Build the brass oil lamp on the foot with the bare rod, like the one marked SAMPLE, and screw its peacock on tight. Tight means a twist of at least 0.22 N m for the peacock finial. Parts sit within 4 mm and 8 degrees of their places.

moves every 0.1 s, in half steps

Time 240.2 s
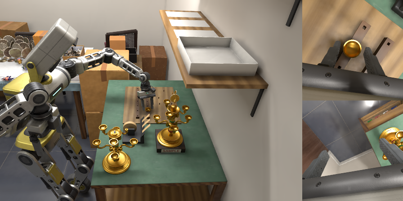C535 R417651401500600500521500598110e363630366 L508726553514593465408500461051e438654601

L500510500
hold
hold
L500500500
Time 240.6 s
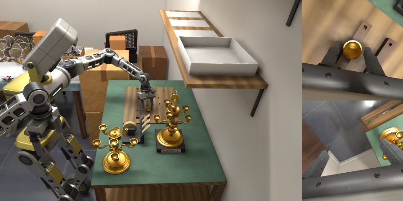C535 R417651401500600500521500598110e363630366 L508728553514593465408500461051e439655601

L500500500500500502460
L500500500500500502460
L500500498500500500462
hold
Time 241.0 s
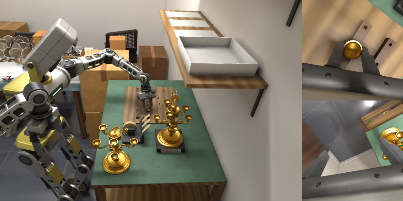C535 R417651401500600500521500598110e363630366 L508728553514593465408499461037e439655601

L500500500
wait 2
L500488500
L500476498
L497456491
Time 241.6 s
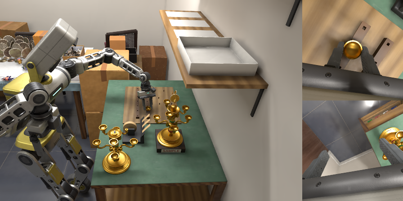C535 R417651401500600500521500598110e363630366 L508725552514593466408500461037e438654601

L495442479500502500500
L487432455500510500500
L481430432500520500500
L475432419498528500500e522474479
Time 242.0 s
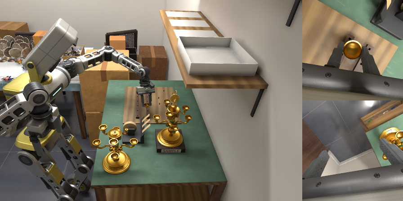C535 R417651401500600500521500598110e363630366 L505710541511593464404500471037e439650601

L474436414498532502500e527472472
L474440413498534502500
L474442411498536502500
L473444408498536502500
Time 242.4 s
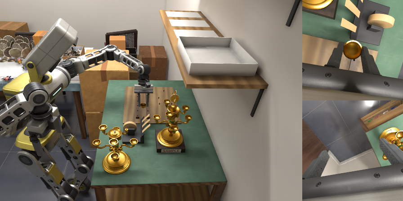C535 R417651401500600500521500598110e363630366 L500699525502592461400499493037e445645594

L473446408498534500500
L473448408498534500500
L475450409498534502500e535474437
L475452407498534502500e534472429
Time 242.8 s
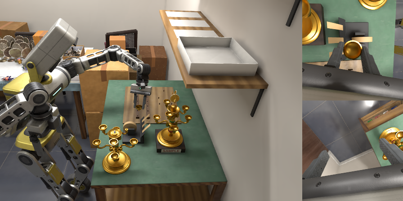C535 R417651401500600500521500598110e363630366 L494687502490592462402498522037e453640582

L473452406498534502500
L471454406498534502500
L471458406498532500500
L472462404498532500500
